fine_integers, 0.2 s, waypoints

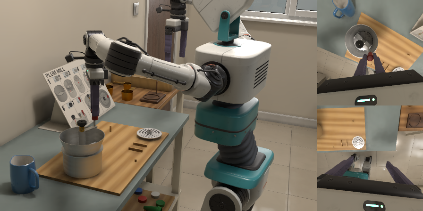R 345 -140 356, 0 0 -100, 0 -100 0, 128. L 431 313 226, 0 0 -100, 71 -71 0, 24. Base. Camera -384 1357 738, 44 -83 -34, -87 -49 5
34524,-14039,35587,-31405,-9,16,12800,43107,31274,22604,29016,12029,72,2387,0,0,0

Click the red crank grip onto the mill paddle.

34529,-14026,35584,-31406,-9,18,12800,43119,31285,21875,29022,12038,-64,103,-12,-3,1
